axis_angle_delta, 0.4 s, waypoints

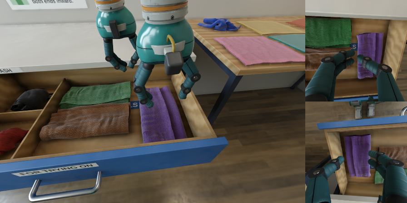R 385 -57 862, -1 -9 -100, -2 100 -9, 58, tips 0 -38 146, 12 37 147, -12 37 147. L 540 35 857, 13 -8 -99, -1 -100 8, 5, tips 0 11 143, 12 -11 145, -12 -12 145. Base. Head -6 46. Camera 188 -8 1048, 69 -7 -72, -10 -100 0

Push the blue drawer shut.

right position: 0.4 -4.7 3.1; rotation: 1.00 -0.09 -0.01 2.4; gripper: 5.9; thumb: 0.0 0.0 0.0; index: 0.0 0.0 0.0; middle: 0.0 0.0 0.0
left position: -3.0 5.0 1.9; rotation: 0.82 0.57 0.05 3.0; gripper: 1.4; thumb: 0.0 0.6 0.2; index: 0.0 -0.4 0.2; middle: 0.0 -0.3 0.2
base: 0.0 0.0 0.0
